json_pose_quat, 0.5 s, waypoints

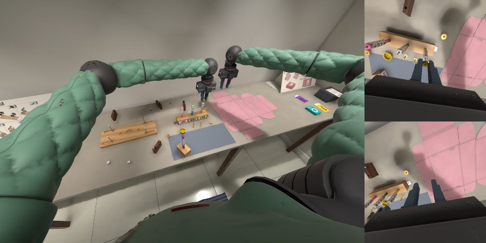R 757 -532 206, 0 0 -100, -12 -99 0, 31. L 701 -357 183, 0 0 -100, 0 -100 0, 15. Base. Head -17 49. Camera 139 -32 692, 62 -19 -76, -30 -95 0
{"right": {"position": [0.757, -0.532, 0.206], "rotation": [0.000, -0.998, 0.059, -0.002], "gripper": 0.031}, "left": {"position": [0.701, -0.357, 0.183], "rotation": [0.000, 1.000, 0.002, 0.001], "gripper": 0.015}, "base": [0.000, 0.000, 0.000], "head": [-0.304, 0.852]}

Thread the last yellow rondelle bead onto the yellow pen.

{"left": {"position": [0.701, -0.357, 0.170], "gripper": 0.009}, "head": [-0.303, 0.852]}
